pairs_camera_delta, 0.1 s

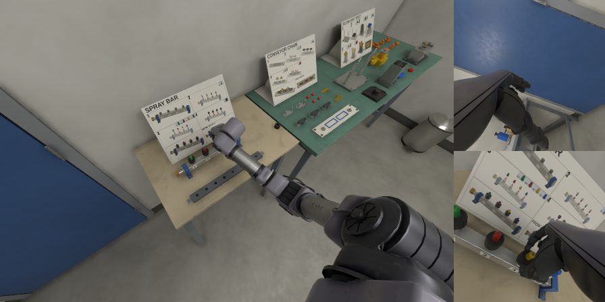R -40 -38 889, 2 56 83, -52 -70 48, 17, tips 16 24 124, 22 69 125, 5 45 63, -12 43 56, -28 40 51. L -500 541 511, -66 56 50, 66 75 3, 96, tips 15 12 123, 26 -105 124, 5 -106 125, -16 -106 122, -40 -102 103. Base. Head -53 56. Camera 1655, 0 -56 -83

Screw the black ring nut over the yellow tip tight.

R: position x=-1 y=-1 z=+0 rotation rx=-0.5 ry=-15.3 rz=-21.9 grip=-1 thumb thumb_x=+0 thumb_y=+0 thumb_z=+0 index index_x=+0 index_y=-1 index_z=+0 middle middle_x=+0 middle_y=+0 middle_z=+1 ring ring_x=+0 ring_y=+0 ring_z=+0 little little_x=+0 little_y=-1 little_z=+1 | L: position x=+0 y=+0 z=+0 rotation rx=+0.0 ry=-0.1 rz=+0.0 | base forward=+0 left=+0 turn_left=+0.0
